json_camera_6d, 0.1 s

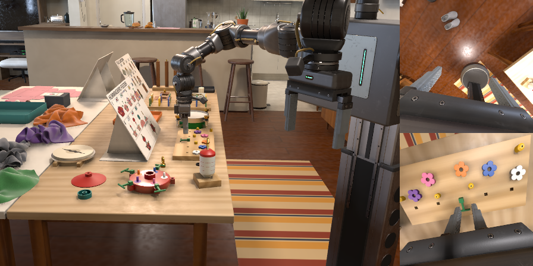R -61 -14 1733, 3 95 30, 1 30 -95, 25. L 213 -1 754, -2 95 31, -52 -27 81, 110. Base. Camera 597, 2 -95 -31
{"right": {"position": [-0.061, -0.014, 1.733], "rotation": [0.999, -0.032, -0.002, 0.008, 0.304, -0.953], "gripper": 0.025}, "left": {"position": [0.213, -0.001, 0.754], "rotation": [-0.851, 0.149, -0.503, -0.525, -0.271, 0.807], "gripper": 0.110}, "base": [0.000, 0.000, 0.000]}

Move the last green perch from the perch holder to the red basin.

{"right": {"position": [-0.057, -0.006, 1.751], "rotation": [0.999, -0.029, -0.027, -0.017, 0.305, -0.952], "gripper": 0.025}, "left": {"position": [0.212, -0.001, 0.754], "rotation": [-0.851, 0.149, -0.503, -0.525, -0.271, 0.807], "gripper": 0.110}, "base": [0.000, 0.000, 0.000]}
